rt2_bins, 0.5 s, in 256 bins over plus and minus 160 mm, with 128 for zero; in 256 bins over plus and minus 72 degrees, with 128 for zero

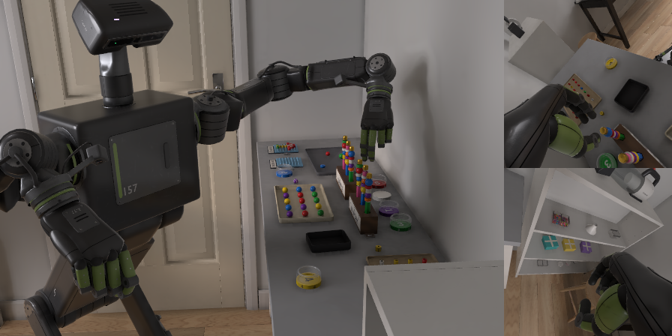R 390 -284 239, 0 1 -100, 99 16 0, 13, tips 17 27 106, 18 67 107, 7 44 74, -10 40 66, -21 39 60. L 286 538 210, 0 0 -100, -47 88 0, 22, tips 15 -28 124, 24 -64 126, 6 -65 126, -10 -40 66, -21 -39 59. Base. Camera 1013 -620 660, -66 67 -34, 72 69 -4

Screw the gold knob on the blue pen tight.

0 128 128 128 128 128 128 220 128 128 128 128 128 128 128 128 128 128 128 128 128 128 128 122 133 126 129 128 185 197 128 128 128 128 128 128 128 128 128 128 128 128 128 128 128 128 128 128
